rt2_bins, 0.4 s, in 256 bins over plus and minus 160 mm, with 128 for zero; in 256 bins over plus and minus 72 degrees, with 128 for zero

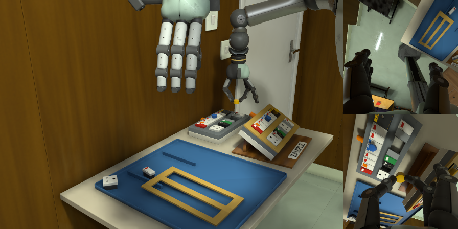R 403 -542 160, -1 1 -100, -98 -19 0, 16, tips 0 -18 145, 23 78 145, 0 15 146, -23 78 145. L 418 245 457, 0 0 -100, 0 -100 0, 126, tips 0 76 145, 23 -74 147, 0 -74 147, -23 -74 147. Base. Camera 279 813 598, 27 -90 -35, -96 -28 -2

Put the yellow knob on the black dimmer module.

0 164 53 107 128 128 104 252 128 128 128 128 128 128 128 128 128 128 128 128 128 128 128 128 128 128 0 128 128 128 128 128 128 128 128 128 128 128 128 128 128 128
